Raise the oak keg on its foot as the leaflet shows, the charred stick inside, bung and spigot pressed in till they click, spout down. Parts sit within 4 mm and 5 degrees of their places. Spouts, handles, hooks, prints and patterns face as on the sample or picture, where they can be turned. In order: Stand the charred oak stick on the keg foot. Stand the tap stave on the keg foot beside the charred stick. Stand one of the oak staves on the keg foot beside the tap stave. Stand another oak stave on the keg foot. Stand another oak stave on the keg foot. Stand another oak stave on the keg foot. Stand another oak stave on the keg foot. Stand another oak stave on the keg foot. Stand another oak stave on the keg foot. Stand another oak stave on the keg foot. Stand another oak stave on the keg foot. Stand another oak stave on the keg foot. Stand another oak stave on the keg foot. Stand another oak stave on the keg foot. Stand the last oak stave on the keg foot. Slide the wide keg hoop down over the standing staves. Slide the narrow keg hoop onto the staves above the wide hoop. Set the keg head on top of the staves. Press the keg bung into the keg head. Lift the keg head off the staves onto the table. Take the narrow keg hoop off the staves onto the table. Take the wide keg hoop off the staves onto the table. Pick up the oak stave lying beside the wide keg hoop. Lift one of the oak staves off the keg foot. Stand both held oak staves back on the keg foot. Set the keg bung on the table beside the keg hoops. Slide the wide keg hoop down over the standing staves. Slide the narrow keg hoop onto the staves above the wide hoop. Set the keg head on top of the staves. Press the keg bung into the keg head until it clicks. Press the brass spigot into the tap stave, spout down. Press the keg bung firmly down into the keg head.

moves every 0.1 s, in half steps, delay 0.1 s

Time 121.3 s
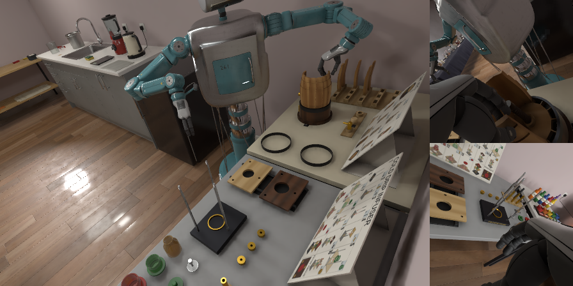C537 R440651487500600500512500401060t515510624i524584625m506584625e374616546 L610641539499600503598502482019t515470624i523436625m506436625e632589599

L500496500
L500488500
L500478500500498500500
L505462502500492500500
L516450505500482500500e495512518
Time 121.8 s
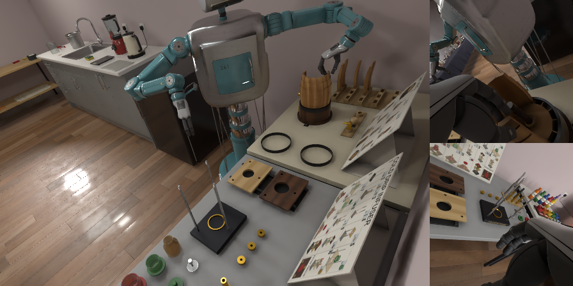C537 R440651487500600500512500401060t515510624i524584625m506584625e374616546 L610638539499600503599502484018t515470625i523437626m506437625e632589600

L533460513500460500500e490526543
L548478521500440500500e485534559
L560494526499426498500e478536569
L565502528501420497500e473536571
L567504527501416497500e470532566
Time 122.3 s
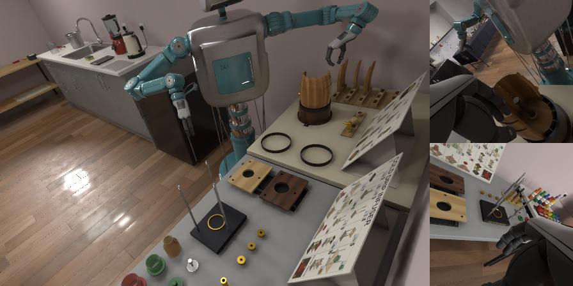C537 R440651487500600500512500401060t515510624i524584625m506584625e374616546 L624631544498600502592501539018t515470625i523437626m506437625e627598614

L567502527501416497500e468532561
L567504527501416497500
L567506527501416497500
L567510527501418497500
L567516527501418497500e468514543
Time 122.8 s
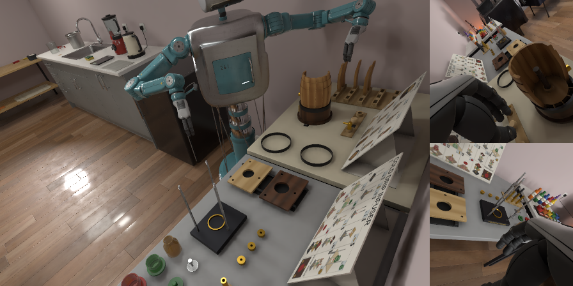C537 R440651487500600500512500401060t515510624i524584625m506584625e374616546 L640632551499600502545499589018t515470625i523437626m506437625e619603629

L567522527504416498500e469514537
L567526527504416498500e472508534
L567530527502418499500e478504527
L567532527502418499500e483502520
L564536526502420499500e490500512
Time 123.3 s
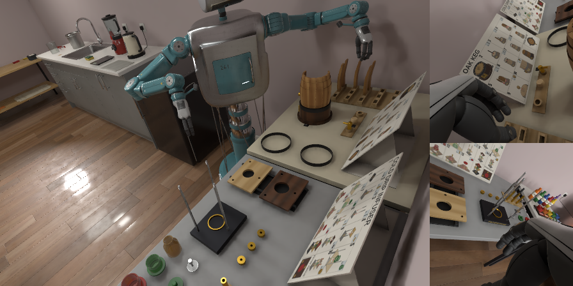C537 R440651487500600500512500401060t515510624i524584625m506584625e374616546 L658638558498600502471497596018t515470625i523437626m506437625e613605637

L561536523502424499500e496502504
L547540519502438499500
L535544512502456499500
L520548508502476499500
L508546503502490499500
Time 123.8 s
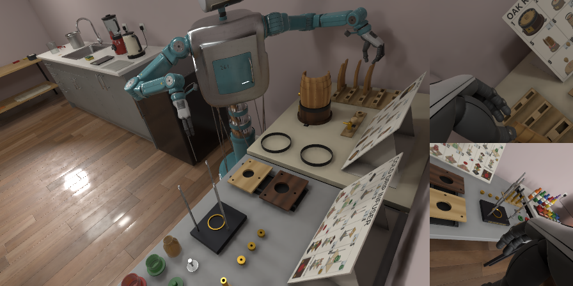C537 R440651487500600500512500401060t515510624i524584625m506584625e374616546 L671649563496600502425496566018t515470625i523437626m506437625e612606637

L502534499
L500522500
L500512500500500500500
hold
hold
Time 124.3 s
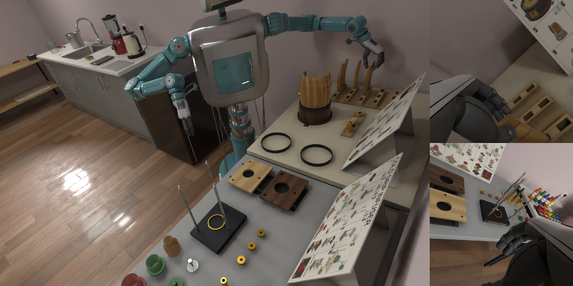C537 R440651487500600500512500401060t515510624i524584625m506584625e374616546 L671656563497600503423495564018t515470625i523437626m506437625e612607637

hold
L497500499t500494500i500505500m500504501
L497502499
L500504500i500506500m500505500
Lt500494500i500506500m500506500
Lt500499500i500506500m500506500
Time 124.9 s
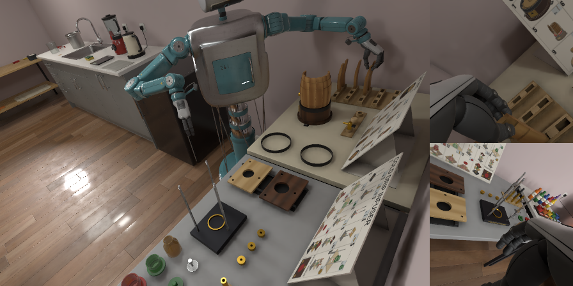C537 R440651487500600500512500401060t515510624i524584625m506584625e374616546 L671656563497600503423495564008t515465625i523442626m506441626e612607636

Lt501489497i499505498m500505498
L500500500t504467483i497515492m499514491
L500498500t508450466i495523486m498522484
L500488500t510448460i494527484m497525482e499506498
L500478500t510449462i494528485m497527482
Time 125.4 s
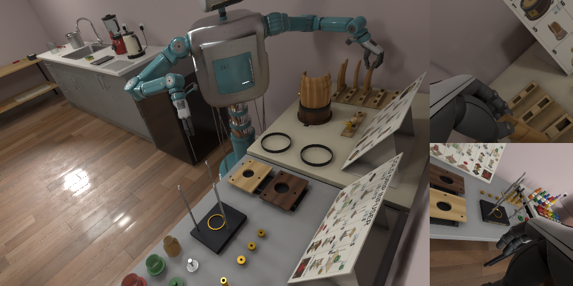C537 R440651487500600500512500401060t515510624i524584625m506584625e374616546 L671656563497600503423495564003t515461624i524444625m507443625e612607636

L498460501
L497442499i494528484
L490432498500508500500i494529484
L482430495500520500500e504486500
L464440491501538502500e501492502
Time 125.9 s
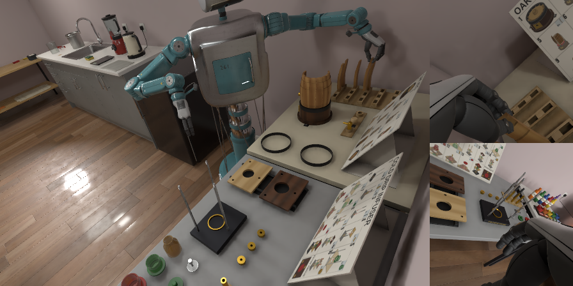C537 R440651487500600500512500401060t515510624i524584625m506584625e374616546 L670642563497600503426496567003t515461624i523444625m506443625e613604637

L448454486501554502500e499496503
L436468483500568500500e497500504
L429478482500578500500e501504497
L423484480500582500500e504506494
L423490480499582503500e511504486
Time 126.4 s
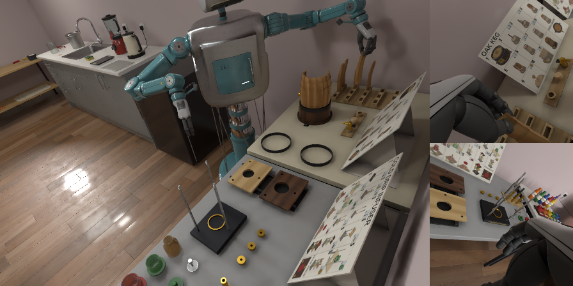C537 R440651487500600500512500401060t515510624i524584625m506584625e374616546 L654632559499600504474496597003t515461624i524444625m506443625e613604637

L423496480501582502500e515502481
L423500480501582502500e518500478
L423502480501582502500e521498474
L423502480501582502500e526492467
L423500480501582502500e527492464
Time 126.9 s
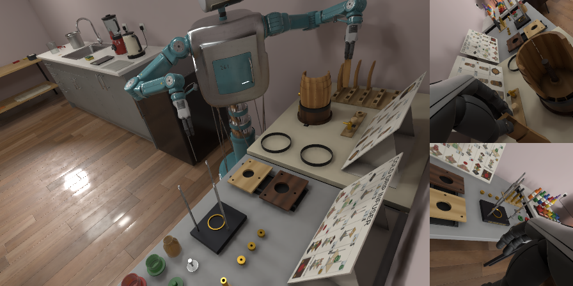C537 R440651487500600500512500401060t515510624i524584625m506584625e374616546 L634632554503600504547495588003t515461624i524444625m506443625e618603631

L423500480499580503500
L429500484498574501500
L437500485500566500500
L449500487501554502500
L462500490501544502500
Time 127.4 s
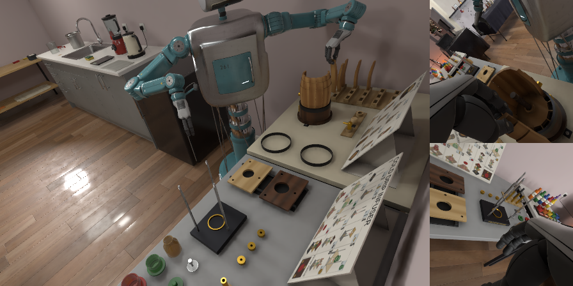C537 R440651487500600500512500401060t515510624i524584625m506584625e374616546 L615631549504600501592495539003t515461624i524444625m506443625e625599620

L474500493500528500500e512498474
L483500497500516500500t509451463e506498486
L492500497500508500500e503500496
L497500499
hold
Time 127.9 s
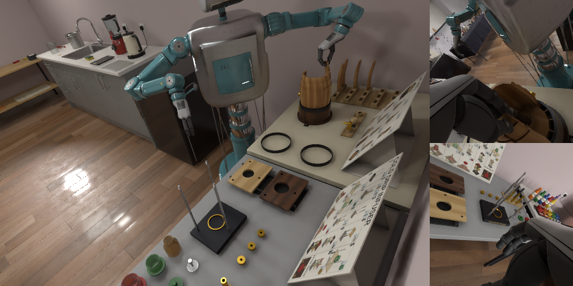C537 R440651487500600500512500401060t515510624i524584625m506584625e374616546 L610632548504600501598496520002t515461624i524444625m506443625e626598617

hold
L501504493500498504500
L503512487499498507500
L502518486499500507500
L501518488501500506500
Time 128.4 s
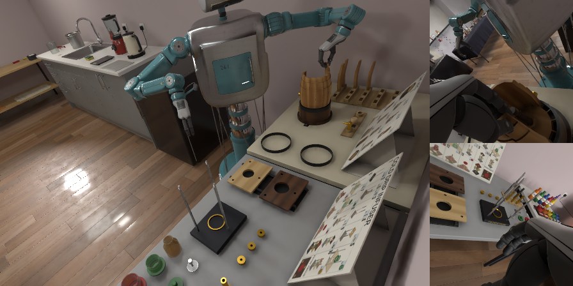C537 R440651487500600500512500401060t515510624i524584625m506584625e374616546 L610634546500600501598500520002t515461624i524444625m506443625e627598616

L501514493
L501510497500500500500
L499506498500500496500
L497504499501500493500
L497506499
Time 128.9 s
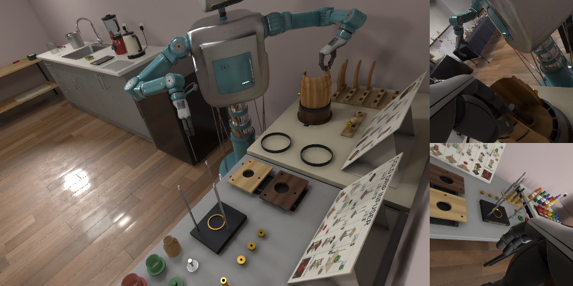C537 R440651487500600500512500401060t515510624i524584625m506584625e374616546 L610637545501600501598498520003t515461624i524444625m506443625e627597615

L500510500
L501516502499500503500
L503518501
L503516501499500503500
L503514501499500503500
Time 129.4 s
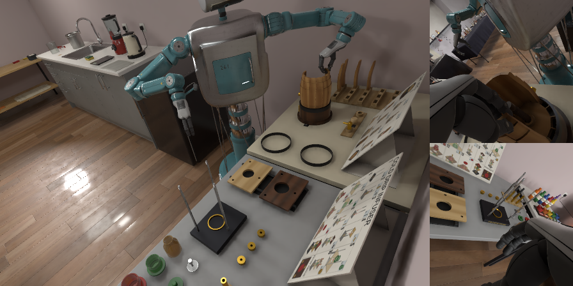C537 R440651487500600500512500401060t515510624i524584625m506584625e374616546 L610640545500600501598500520002t515461624i524444625m506443625e627597615

hold
hold
L500500500
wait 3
Lt507456473i495526486m498524485
Lt503479492i498511496m499511495
L500502500t500501500i500499500m499500500
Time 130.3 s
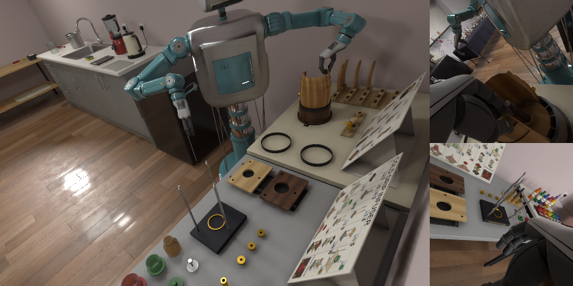C537 R440651487500600500512500401060t515510624i524584625m506584625e374616546 L610641545499600501598500520003t515462624i523444625m506443625e627597615

Lm500499500
Lt500501499i500498500m500498500
Lt500501500i500498500m500498500
Lt500504500i500496500m500496500
Lt501507500i500494500m500494500
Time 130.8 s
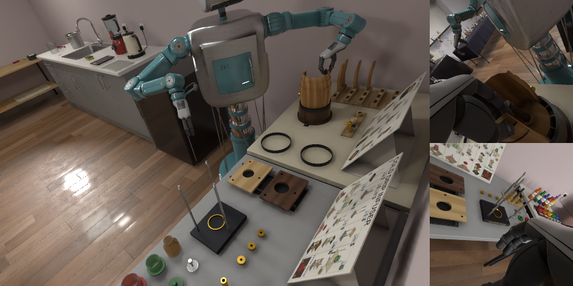C537 R440651487500600500512500401060t515510624i524584625m506584625e374616546 L610641545500600501598500520010t514465624i524440626m506440626e627597615

Lt501505500i500496500m501496500
Lm501499500
hold
hold
L500498500
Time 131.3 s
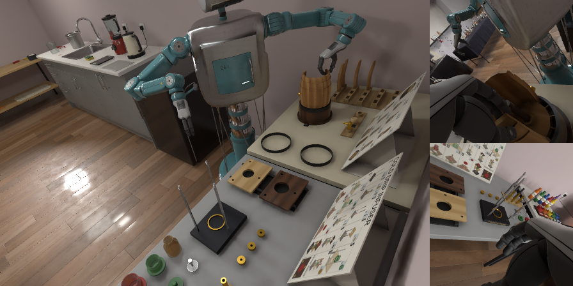C537 R440651487500600500512500401060t515510624i524584625m506584625e374616546 L610641545499600501598500520019t515470624i524436626m507437626e627597615

L500490500
L500480500
L505464502500494500500
L514450506500486500500
L537456515500468500500
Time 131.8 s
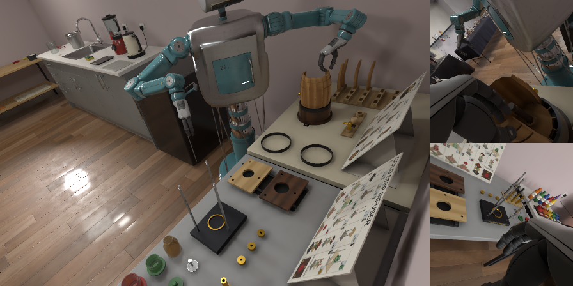C537 R440651487500600500512500401060t515510624i524584625m506584625e374616546 L612634546499600501597500525019t515470624i524436626m507437626e627597616

L559474524500448500500e477518545
L577492533502430499500e469528554
L585500536502422499500
L588502537501418497500
L590504538501418497500
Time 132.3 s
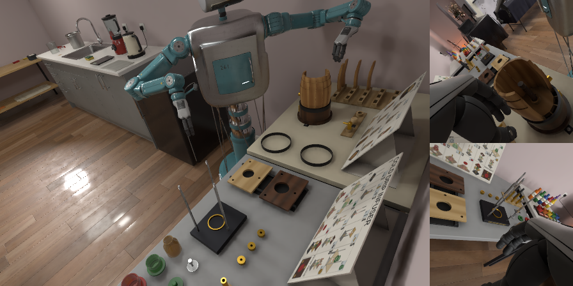C537 R440651487500600500512500401060t515510624i524584625m506584625e374616546 L631631554499600501564500577019t515470624i524436626m507437626e619602630

L590508538501418497500e469512537
L590512538502418499500e471512532
L590518538504418498500e476506528
L590524538504418498500e480500523
L589530536502418499500e483498520
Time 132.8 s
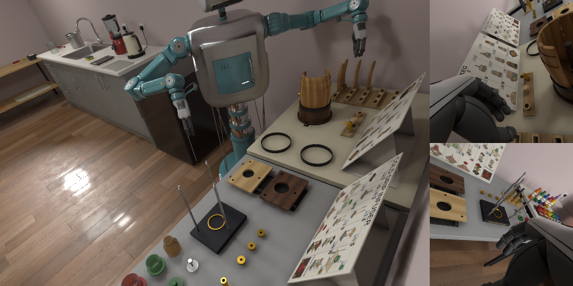C537 R440651487500600500512500401060t515510624i524584625m506584625e374616546 L656635564498600503493497600019t515470624i524436626m507437626e612604638

L589534536501420497500e488500512
L585540536504422498500e496500504
L581542533504426498500e500500500
L566542525502440499500
L549546518502456499500
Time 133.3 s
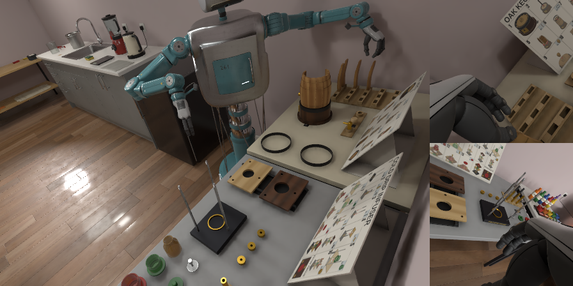C537 R440651487500600500512500401060t515510624i524584625m506584625e374616546 L677645573496600503432496573019t515470624i524436626m507437626e611603639

L528548511502474499500
L513548503501488497500
L503538501
L500524500
L500512500500500500500
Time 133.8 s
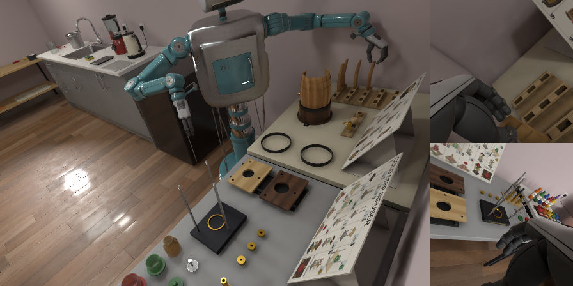C537 R440651487500600500512500401060t515510624i524584625m506584625e374616546 L681655575497600503423496564019t515470624i524436626m507437626e611605638

hold
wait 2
L499502498t500496501i500505500m500505500
Li500506500m500506500
L499504498t500495500i500506500
Lt500494500i500506500m500506500
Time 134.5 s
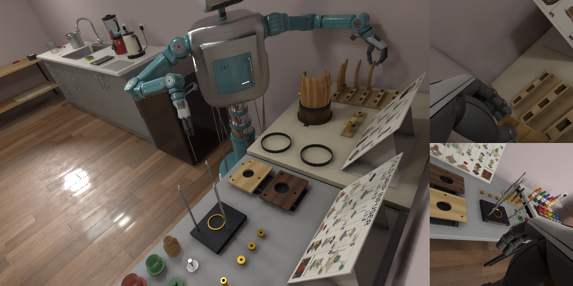C537 R440651487500600500512500401060t515510624i524584625m506584625e374616546 L681656574497600503423496564011t515467625i524441626m507441626e611605638

Lt500494500i500506500m500506500
Lt500499500m500501500
L500498500t502478491i498511495m499510494
Lt506458475i495520489m498519487
L500490500t510446460i493527484m497527481
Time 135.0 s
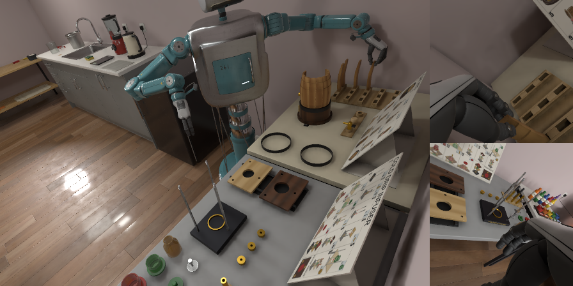C537 R440651487500600500512500401060t515510624i524584625m506584625e374616546 L681656574497600503423496564004t515464625i524446626m507445625e612605638

L498478501t509448461m497526482e500500500
L498460501m498527482e501492502
L500444500t509449462i493528484e504486500
L490432494500508500500e504480503
L476428487500518500500e502484504
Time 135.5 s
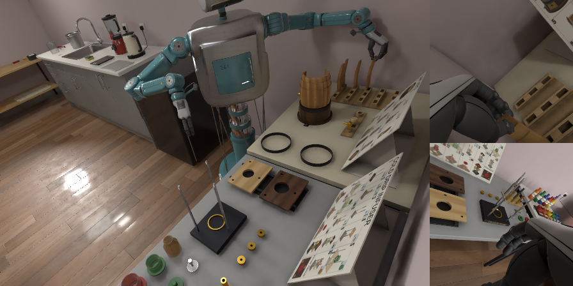C537 R440651487500600500512500401060t515510624i524584625m506584625e374616546 L681646574497600503424496564002t515462624i524445625m506444625e612603638

L454436480501534502500
L433448473501548502500
L412464470500560500500
L395478472500570500500e486512512
L387488475501576502500e487518509
